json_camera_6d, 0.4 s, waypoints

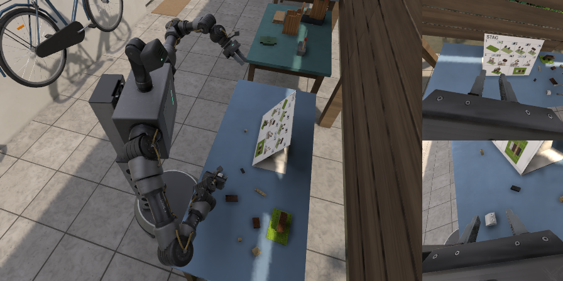R 49 183 1256, 36 -15 92, 89 36 -29, 58. L 185 -454 1350, 71 67 20, -49 69 -54, 30. Base. Camera 1170, 0 -62 -79
{"right": {"position": [0.049, 0.183, 1.256], "rotation": [0.285, -0.922, -0.263, 0.889, 0.357, -0.287], "gripper": 0.058}, "left": {"position": [0.185, -0.454, 1.350], "rotation": [0.496, -0.284, -0.821, -0.494, 0.685, -0.535], "gripper": 0.030}, "base": [0.000, 0.000, 0.000]}

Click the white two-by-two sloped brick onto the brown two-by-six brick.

{"right": {"position": [0.039, 0.182, 1.279], "rotation": [0.290, -0.918, -0.270, 0.886, 0.364, -0.286], "gripper": 0.058}, "left": {"position": [0.185, -0.454, 1.351], "rotation": [0.496, -0.284, -0.821, -0.494, 0.685, -0.535], "gripper": 0.030}, "base": [0.000, 0.000, 0.000]}
